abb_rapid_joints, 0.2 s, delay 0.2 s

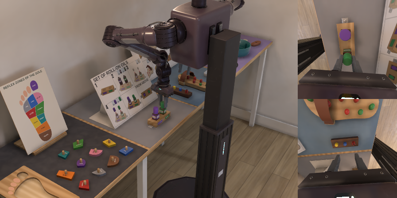R joints 87 79 -122 130 -52 -10 36, 284 -236 152, -3 26 -97, -99 -10 0, 46. L joints 80 12 -131 123 -55 -31 -78, 201 65 87, 0 -1 -100, 100 -6 0, 26. Torso joints 922. Base. Camera -953 1505 1196, 57 -65 -50, -75 -66 0
T_ROB_R: MoveAbsJ [86.8,79.1,-122.2,129.6,-52.2,-10.4,36.4], vmax, fine, tool0;
T_ROB_R: g_MoveTo 46.3;
T_ROB_L: MoveAbsJ [80.2,11.8,-131.4,123.1,-55.5,-30.7,-78.2], vmax, fine, tool0;
T_ROB_L: g_MoveTo 26.1;
Set_torso [922.1];
Set_base [0.0,0.0,0.0];

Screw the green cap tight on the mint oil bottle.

T_ROB_L: MoveAbsJ [81.4,10.0,-132.6,122.7,-54.9,-29.3,-127.5], vmax, fine, tool0;
T_ROB_L: g_MoveTo 21.5;
